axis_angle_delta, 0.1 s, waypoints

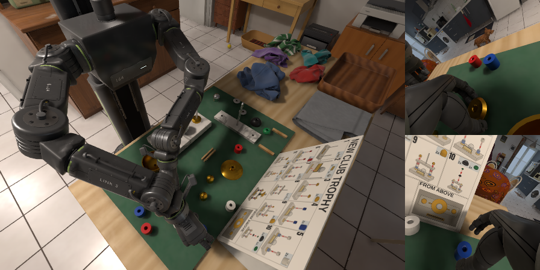R 714 -224 61, 7 28 -96, 97 -25 0, 54, tips 12 6 105, 20 73 106, 5 73 105, -8 34 55, -18 33 50. L 545 -216 21, 0 0 -100, -71 70 0, 36, tips 13 -12 105, 20 -61 106, 5 -61 105, -8 -34 55, -18 -33 50. Base. Camera 777 -321 657, -39 47 -79, 74 67 3

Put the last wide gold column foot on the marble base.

right position: 0.1 0.0 -0.1; gripper: 5.5; thumb: 0.0 0.0 0.0; index: 0.0 0.0 0.0; middle: 0.0 0.0 0.0; ring: 0.0 0.0 0.0; little: 0.0 0.0 0.0
left position: 0.0 0.0 -0.1; rotation: 0.16 0.11 -0.98 0.7; gripper: 1.9; thumb: 0.1 -1.8 -0.3; index: -0.1 0.8 -0.1; middle: 0.0 0.6 -0.2; ring: 0.0 0.0 -0.3; little: 0.0 0.0 -0.1
base: 0.0 0.0 0.0
